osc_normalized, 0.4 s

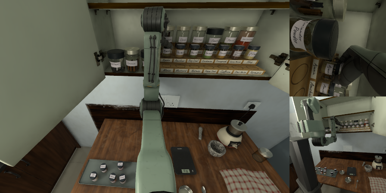R 751 183 864, 73 -46 -50, 57 81 9, 25, tips 19 26 148, 20 86 150, 8 54 76, -13 52 68. Base. Head 24 38. Camera 110 34 1004, 72 32 -62, 40 -92 0

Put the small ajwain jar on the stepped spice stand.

[0.005, 0.002, -0.030, -0.002, 0.003, 0.006, 0.83, 0.000, 0.000, 0.000, 0.000, 0.000, 0.000, 0.000, 0.000, 0.000, 0.000, 0.000, 0.000, 0.000, 0.000, 0.000, 0.000, 0.000]
